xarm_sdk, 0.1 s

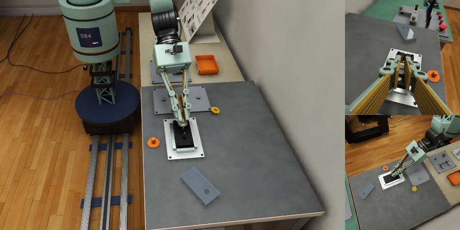R 912 419 85, 82 10 -57, 12 -99 0, 9. Base. Camera 1499 311 684, -70 9 -71, 11 99 2
arm.set_servo_cartesian([911.7, 418.6, 84.6, -180.0, -55.4, 6.8])
arm.set_gripper_position(45)
base.move(0.0, 0.0, 0.0)

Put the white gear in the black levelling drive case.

arm.set_servo_cartesian([911.1, 418.9, 76.0, -179.9, -55.3, 6.7])
arm.set_gripper_position(0)
